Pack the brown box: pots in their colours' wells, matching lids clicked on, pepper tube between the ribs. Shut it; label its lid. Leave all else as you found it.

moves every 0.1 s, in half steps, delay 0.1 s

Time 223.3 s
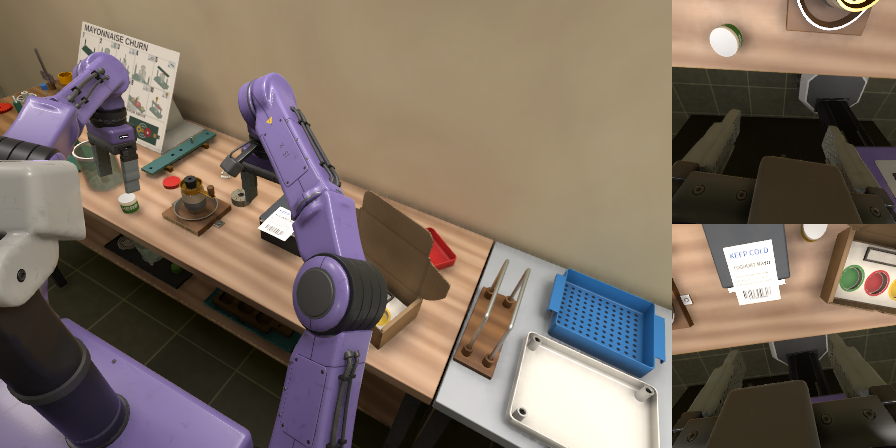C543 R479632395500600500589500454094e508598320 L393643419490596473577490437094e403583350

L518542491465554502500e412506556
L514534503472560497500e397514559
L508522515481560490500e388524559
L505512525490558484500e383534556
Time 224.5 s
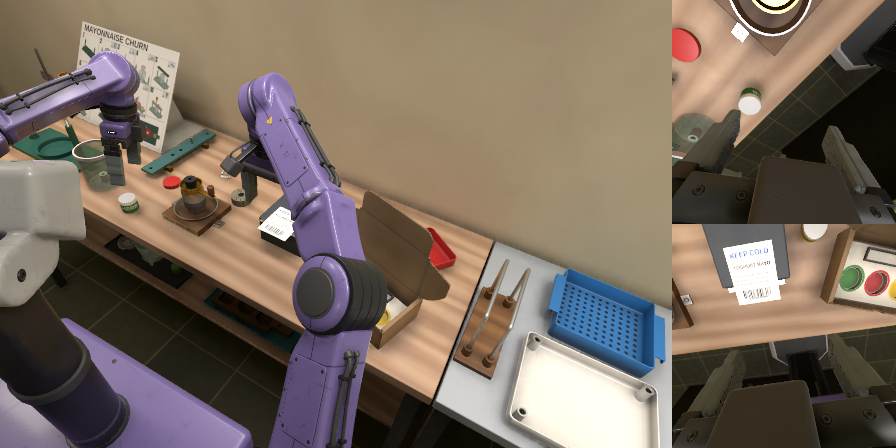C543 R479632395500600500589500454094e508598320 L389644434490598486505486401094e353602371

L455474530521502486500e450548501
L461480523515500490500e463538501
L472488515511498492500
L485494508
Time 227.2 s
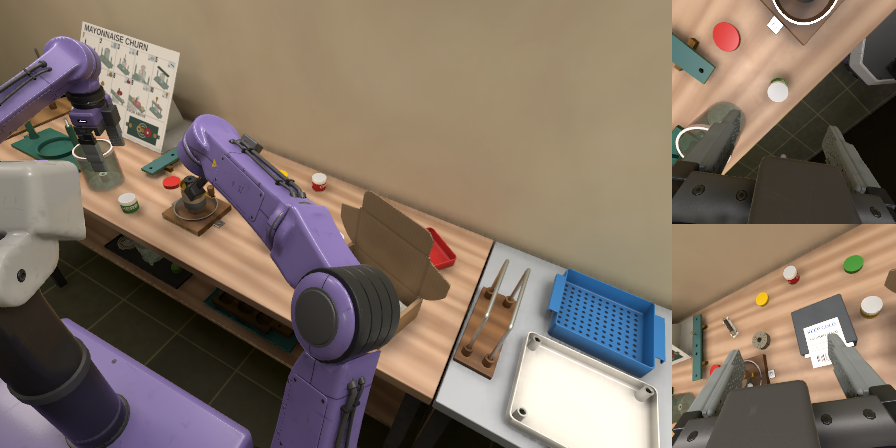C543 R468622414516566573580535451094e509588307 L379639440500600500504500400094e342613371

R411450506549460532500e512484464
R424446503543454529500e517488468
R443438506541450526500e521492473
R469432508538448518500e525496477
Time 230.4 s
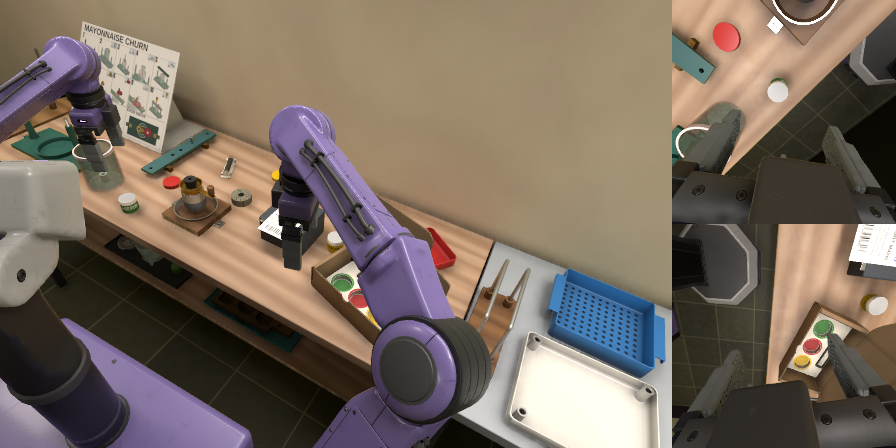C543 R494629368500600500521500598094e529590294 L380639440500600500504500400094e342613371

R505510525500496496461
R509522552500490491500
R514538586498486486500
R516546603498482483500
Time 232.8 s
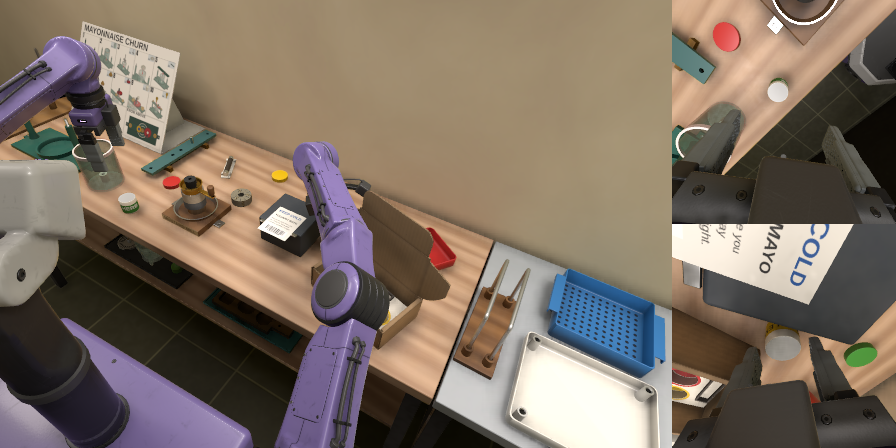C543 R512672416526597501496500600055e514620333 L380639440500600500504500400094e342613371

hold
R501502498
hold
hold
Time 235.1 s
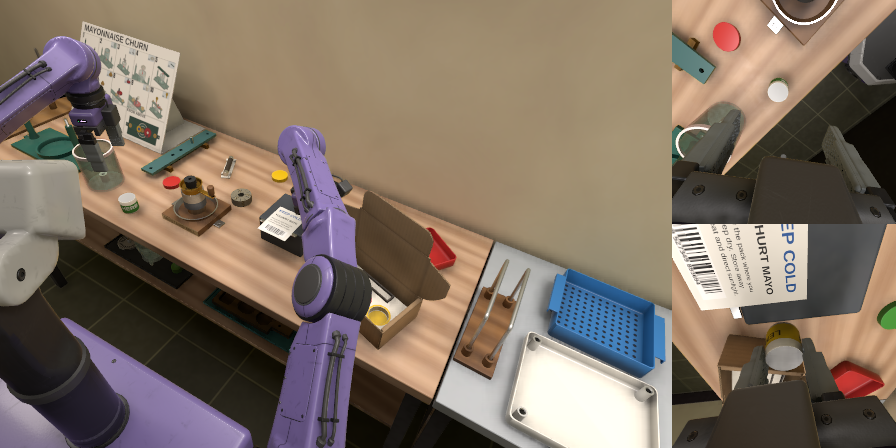C543 R504661408523597489545500590040e507615333 L379639440500600500504500400094e342613371

R509464462500544500500
R511468461500544500500
R519470451500538500500
R532476440498528499500
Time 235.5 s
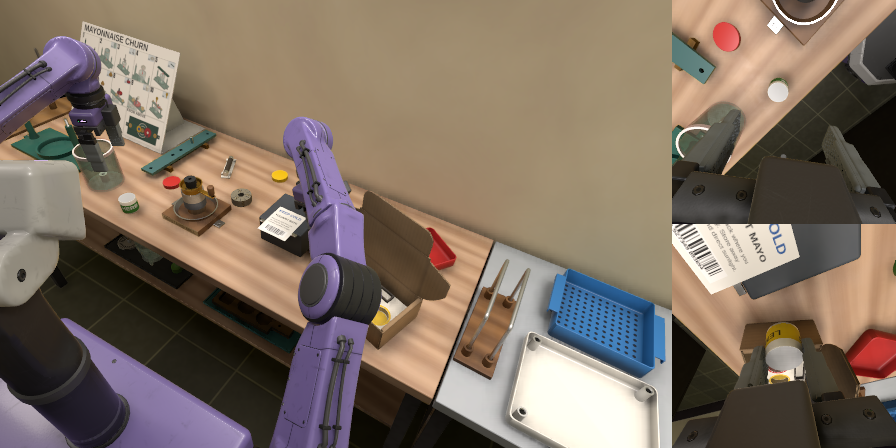C543 R506655402520597484567499574040e509610329 L379639440500600500504500400094e342613371

R551486425499516502500
R567496411e583452419
R578506403499502502500e593462409
R581508400e589472407
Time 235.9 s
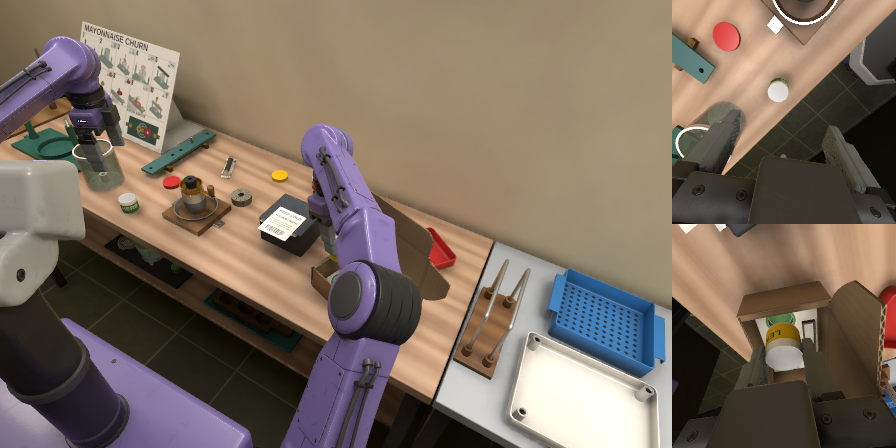C543 R516653386517597482574500567040e523599314 L379639440500600500504500400094e342613371

R582510403e580482407
R579510406e573490407
R567510420e560498421
R553508437
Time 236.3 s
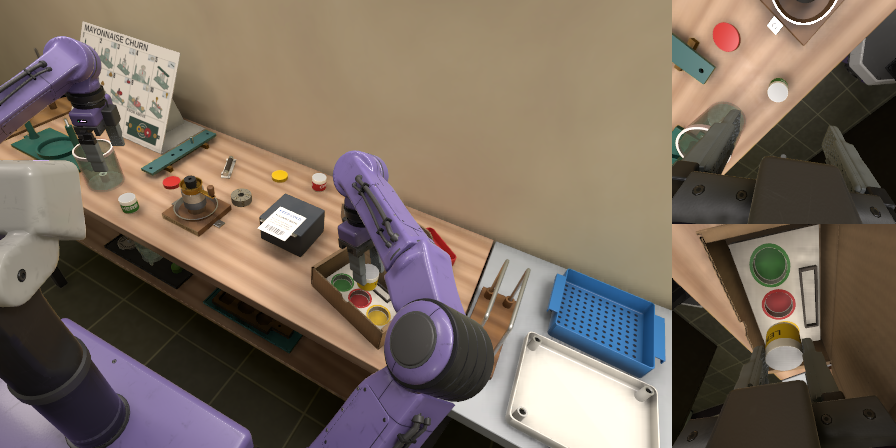C543 R530655370517597482574500567040e537597298 L380639440500600500504500400094e342613371

R533504463
hold
hold
hold
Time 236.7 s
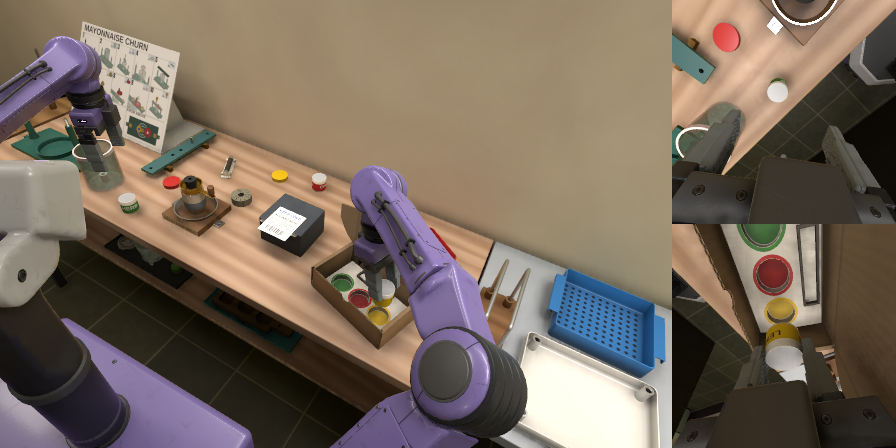C543 R534656365517597481574500567040e540597293 L380639440500600500504500400094e342613371

hold
R501522498
R501544498
R500562500
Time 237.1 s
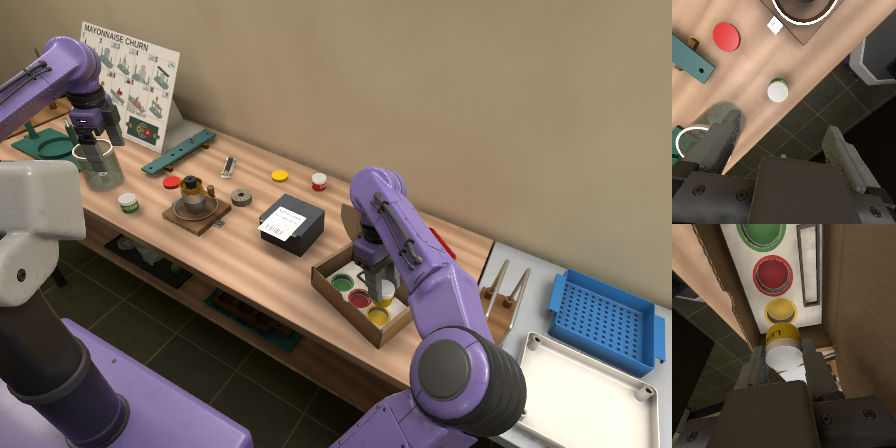C543 R535659365517597481574500567040e541598294 L379639440500600500504500400094e342613371

R500562500
R500554500e517522507
R500542500e515518506
R500534500e513516505
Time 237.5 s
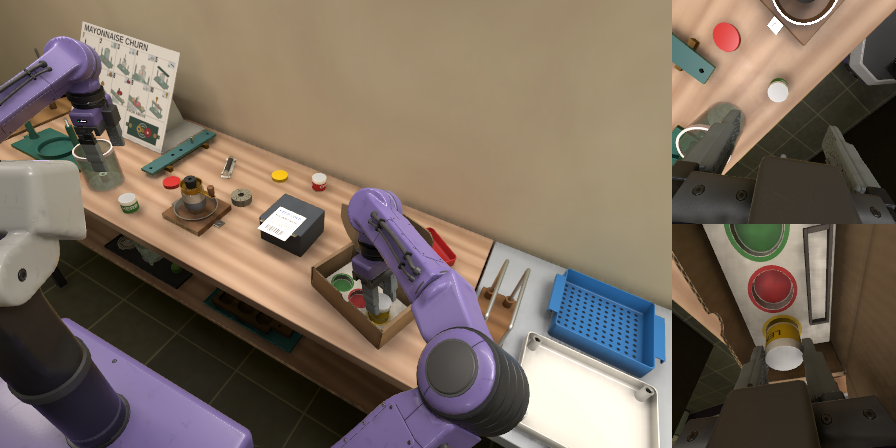C543 R535669365517597481574500567040e544602295 L380639440500600500504500400094e342613371

R500528500
hold
R500508500
hold
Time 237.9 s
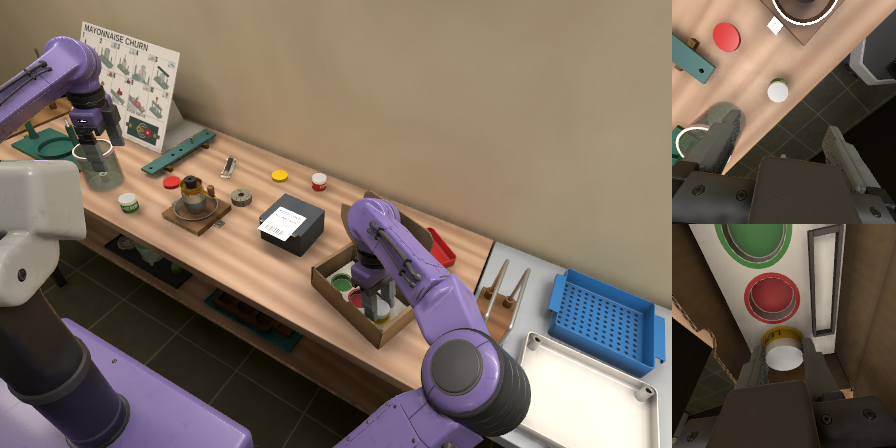C543 R535673365517597481574500567040e545603296 L380639440500600500504500400094e342613371

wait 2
R498502499500500500509 L499520502
R498496499 L499544506
R501474498 L498574508
R504442497 L497590510
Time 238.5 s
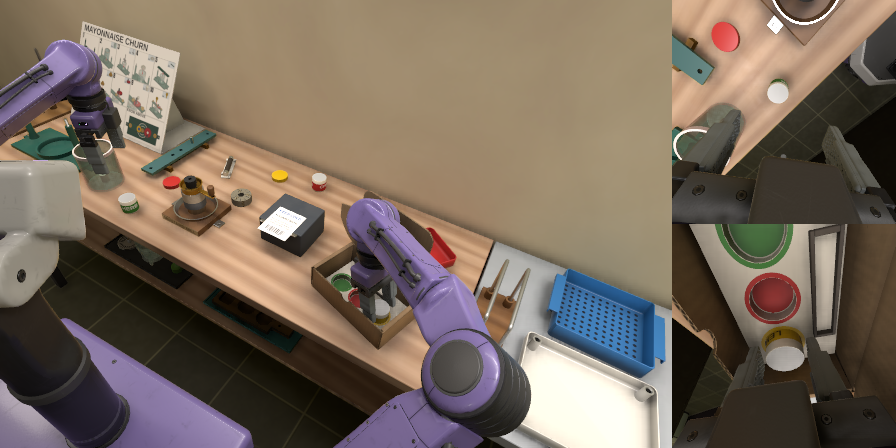C543 R535673365517597481574500567049e545603296 L379642440500600500504500400094e341615371

R514414487504500502500 L495596509
R526400473506500505500e501478446 L495594509e476554508
R545402453511500508500e520490423 L496578507
R558414440512500511500e530504408 L500558504
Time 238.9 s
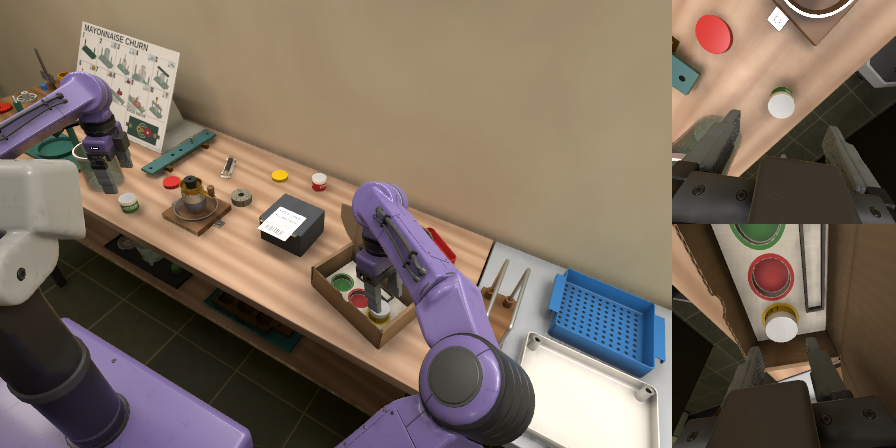C543 R536660363516597483574500567049e543599291 L379658442500600500504500400094e337623372

R567424431513500514500 L501532503
R569428428515500515500
R568430430515500515500 L500502500
R566432431514500512500e526530421
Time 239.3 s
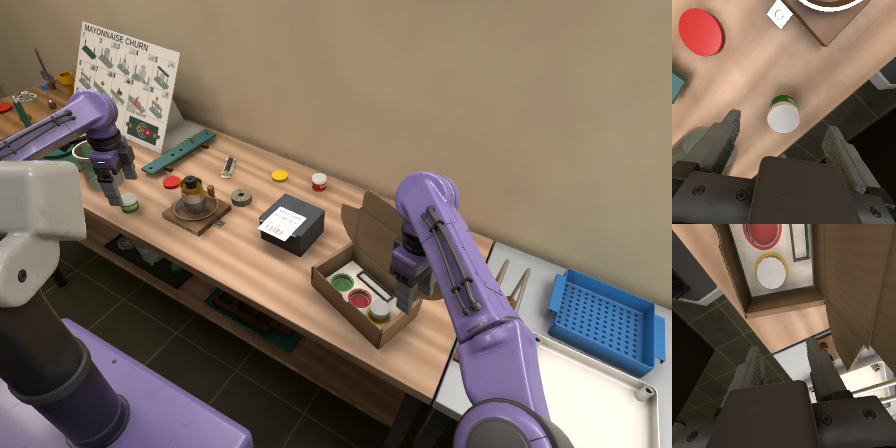C543 R547646353508599491574500567049e549600274 L379666443500600500504500400094e335627373

R556442441511500510500e525534443
R544456455509500509500
R527476474
hold
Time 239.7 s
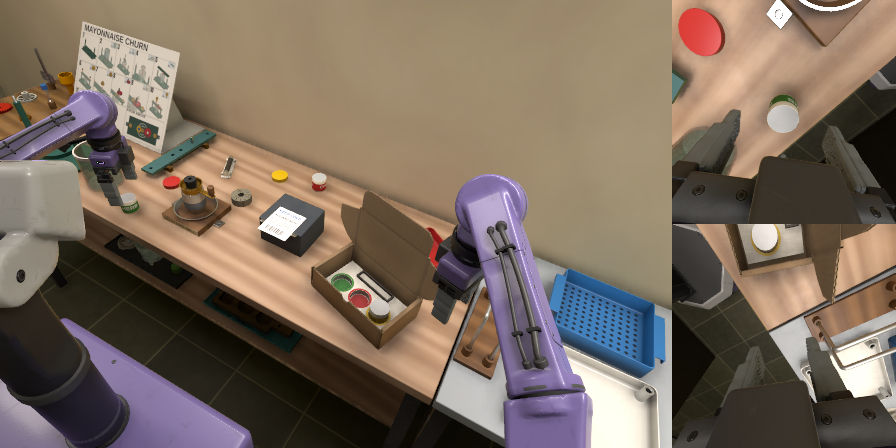C543 R558635342501600500574499568049e553606263 L379666443500600500504500400094e335627373

R502496496
hold
hold
L500516500502500501461
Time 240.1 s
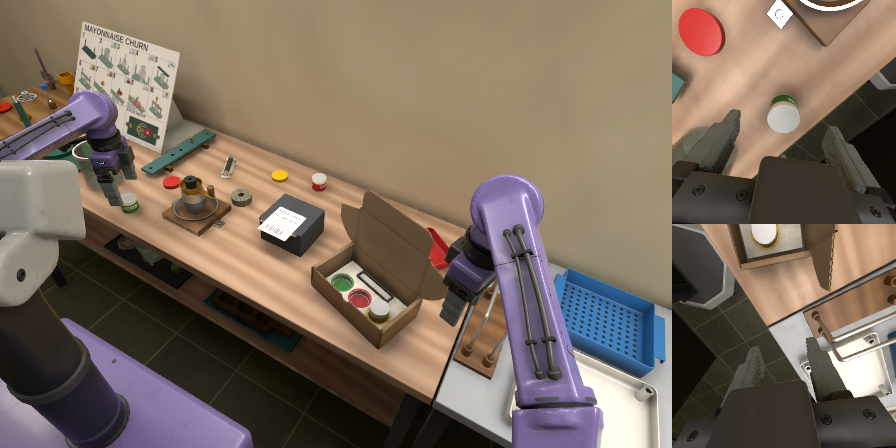C543 R559633340500600500574500568049e554606261 L379666443500600500504500400094e335627373

L497534501
L497548501
L497544501
L498530499
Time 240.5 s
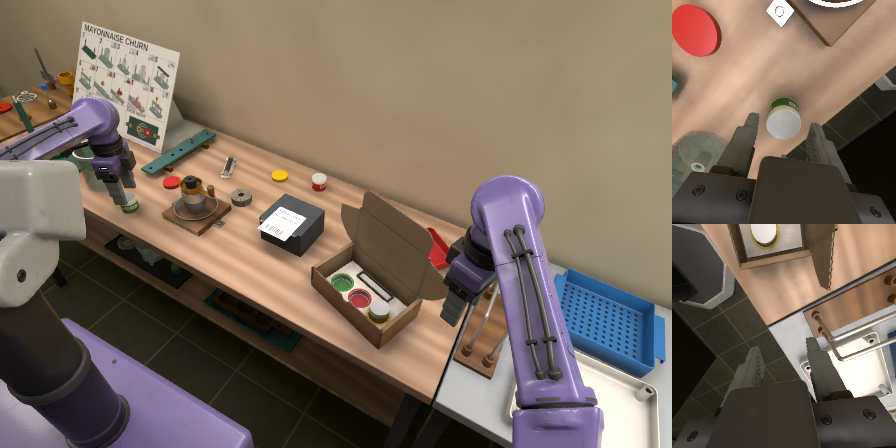C543 R559633340500600500574500567049e554606261 L378672443500600500504500400055e334630373

hold
hold
hold
L500500500500500500483
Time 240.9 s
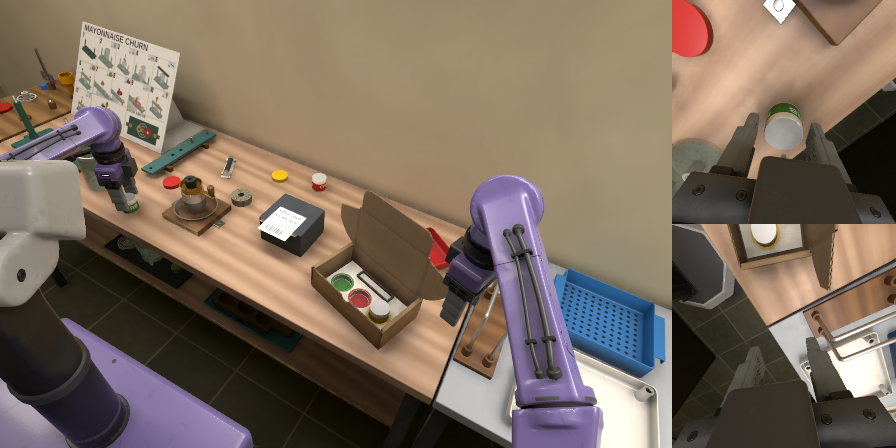C543 R559634340500600500574500567049e554606261 L378675443500600500504500400055e333631372

hold
hold
hold
L503496499
L507476495
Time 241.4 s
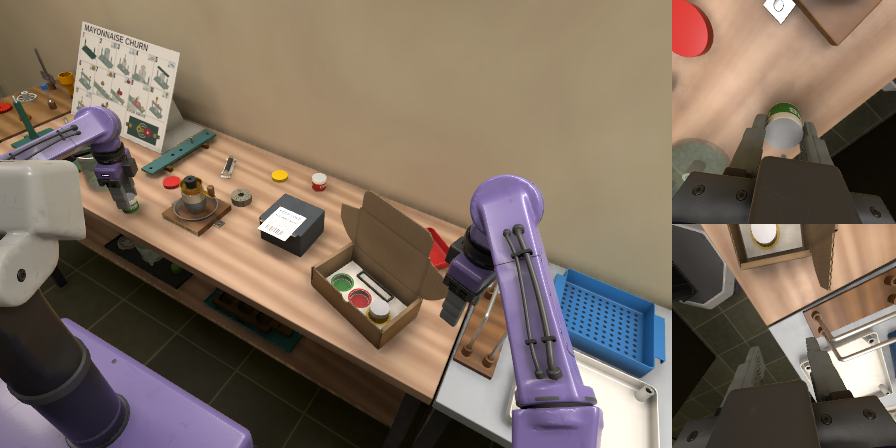C543 R559634340500600500574500567049e554606261 L378675443500600501504501400040e333631372

L515452488500502500500
L538442466500508500500
L561450444500514500500
L582462425500520500500
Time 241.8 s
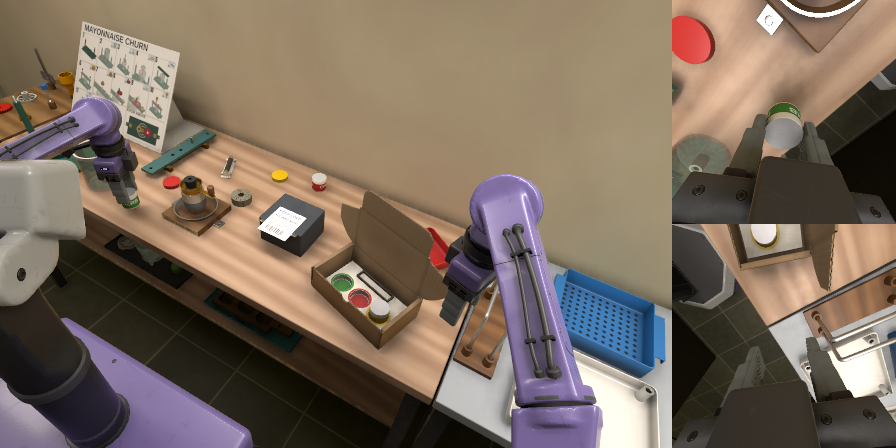C543 R559633341500600500574500567049e554606261 L382667439500600501501501400040e334628372

L590470418498520499500e508478497
L595476414498522499500e513474500
L598478416498520499500e522468505
L603480420500522500500
